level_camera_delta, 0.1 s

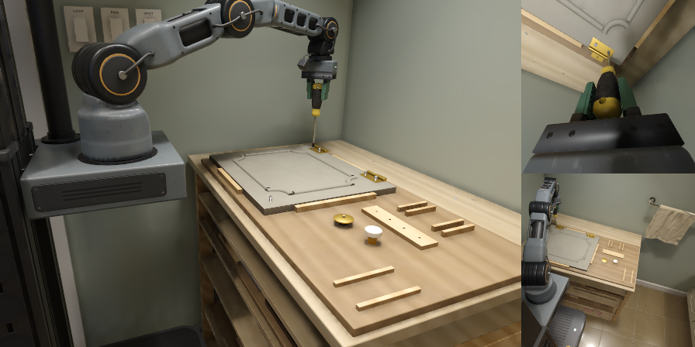R 178 159 1178, -1 100 -1, -91 -1 43, 33. Base. Camera 362, 0 33 94, 100 -1 0

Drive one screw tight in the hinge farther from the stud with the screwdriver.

R499497501500472500468 B500500500
